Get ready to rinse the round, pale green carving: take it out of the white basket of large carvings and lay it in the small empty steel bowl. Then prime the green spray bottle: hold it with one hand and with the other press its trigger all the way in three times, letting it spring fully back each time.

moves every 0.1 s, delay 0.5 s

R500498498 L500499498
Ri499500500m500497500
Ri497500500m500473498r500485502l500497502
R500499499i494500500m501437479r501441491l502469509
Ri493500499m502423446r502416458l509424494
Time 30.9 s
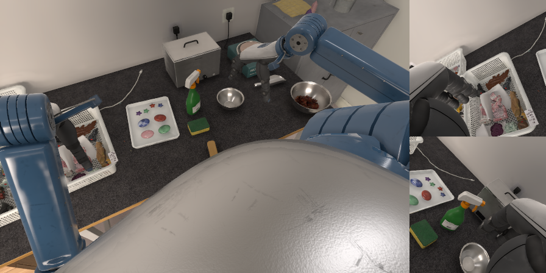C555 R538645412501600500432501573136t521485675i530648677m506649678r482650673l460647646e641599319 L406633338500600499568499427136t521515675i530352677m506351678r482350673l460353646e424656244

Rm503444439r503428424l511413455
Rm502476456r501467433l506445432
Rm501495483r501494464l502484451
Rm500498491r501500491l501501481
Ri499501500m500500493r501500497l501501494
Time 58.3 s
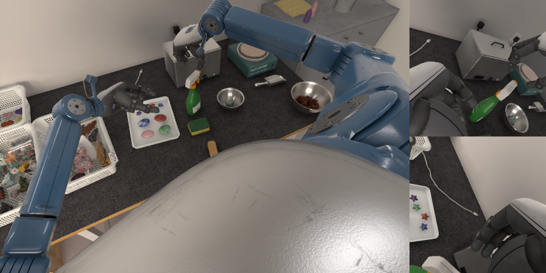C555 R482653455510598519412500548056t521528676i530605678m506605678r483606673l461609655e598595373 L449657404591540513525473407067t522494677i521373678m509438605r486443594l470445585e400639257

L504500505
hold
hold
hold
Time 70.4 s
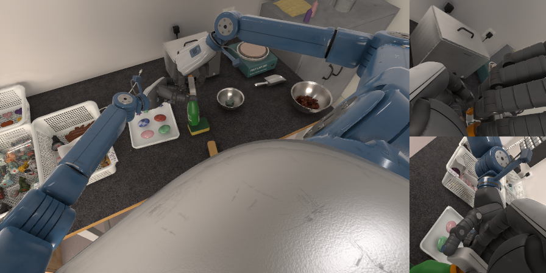C555 R484656424494598520404500471018t522547676i530587678m506585678r482582673l461583655e610585369 L481664424597522510515476404054t521483677i521378678m509438605r486443593l470444585e410621281

Li504540490r500499496
Lm500500496r500499496l501499497
Lt503456489m500500496r500499496l500499497
hold
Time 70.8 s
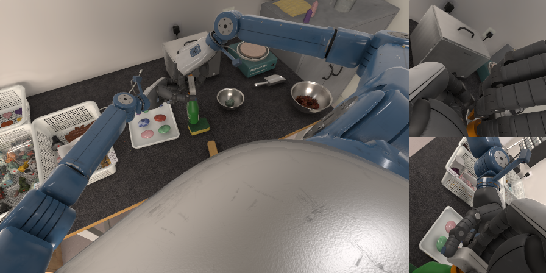C555 R484656424494598520404500471018t522547676i530587678m506585678r482581672l461583655e610585369 L481665424597522509515475404044t522480676i522389678m509439601r486443590l470444581e410621281

Lt502466494i504530494m500500498l500500498
Lt500489499i501511499m500500501r500500501l501500501
Lt500501500i500499500m500500502r500500502
hold
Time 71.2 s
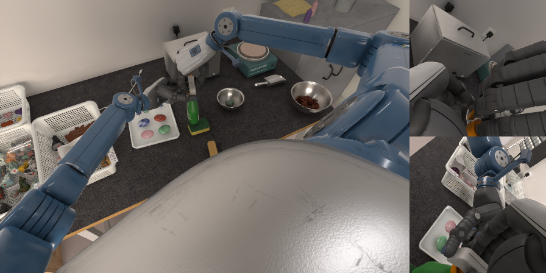C555 R484656424493598520404500471018t521547676i530587678m506585678r482581672l461583655e610584369 L481665424597522509515475404044t522479677i521389678m509439595r486443585l470443577e410621281

Lt500498500
Lt500496500i500505500
Lt500498500i500504500
Lt501501500i501501500m500500503r500500503l500501502
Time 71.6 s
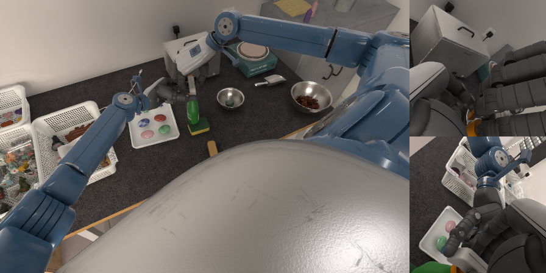C555 R484656424493598520404500471018t522547676i530587678m506585678r482581672l461583655e610584369 L481665424597522509515475404046t522481677i521387678m509439593r486443584l470442576e410621281

Lt501504500i501497500m500500507r500501506l499500504
Lt500505500i501496500m500500508
Lt500499500i501500500m500499508r500500506l501502506
Lt500493500i500500499
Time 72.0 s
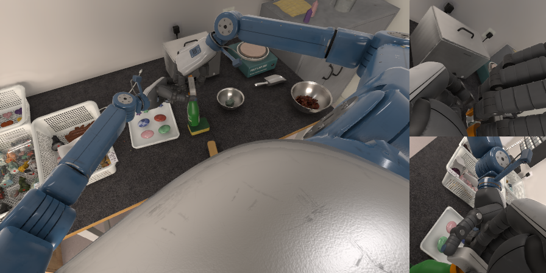C555 R484656424494598519404500471018t522547676i530587678m506585678r482582673l461583655e610585369 L481664424597522510515476404054t521486677i520381678m509439595r486442585l470442576e410621281

Lt500488500i499500500
Lt500489500i500499500
Rt501527491i499482494r501495498 Lt500495500i500509501m500500499
Lt501481498i502527498m500500496r499499497l500499497
